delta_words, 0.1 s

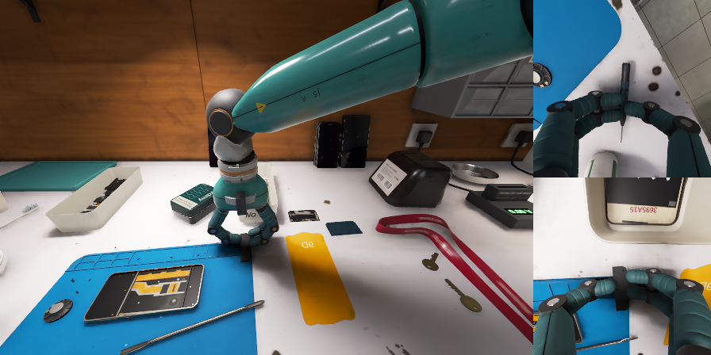R -40 291 277, 2 100 0, 99 -2 13, 12, tips 0 -17 130, 12 13 131, -12 13 131. L -376 291 95, 1 100 2, -64 2 -77, 2, tips 0 12 130, 12 -8 131, -12 -8 131. Base. Head -1 29. Camera 1047, 0 48 88, 100 0 0

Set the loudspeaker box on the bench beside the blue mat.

R right 4 up 7 away 1 close 12t500504498i500497499m500497499 L right 0 close 2t500496497i500505497m500505497 B500500500 E500499
